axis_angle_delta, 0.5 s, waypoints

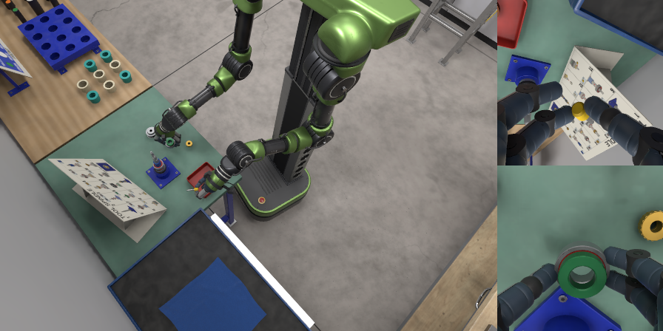R 524 -186 903, 0 0 -100, -87 49 0, 38, tips 0 -27 145, 12 28 147, -12 28 146. L 525 182 1131, 51 -27 -82, 75 61 26, 12, tips 0 12 146, 12 -24 147, -12 -11 147. Base. Camera 592 595 2257, -23 -33 -92, -86 51 3

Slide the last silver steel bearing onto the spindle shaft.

right position: 6.2 6.3 20.4; rotation: 0.37 0.89 0.28 0.2; gripper: 2.3; thumb: 0.0 1.1 -0.3; index: 0.0 -1.1 -0.2; middle: 0.0 -0.9 -0.2
left position: 0.0 0.0 0.0; gripper: 0.0; thumb: 0.0 -0.8 -0.3; index: 0.0 -0.1 0.0; middle: 0.0 1.2 -0.4
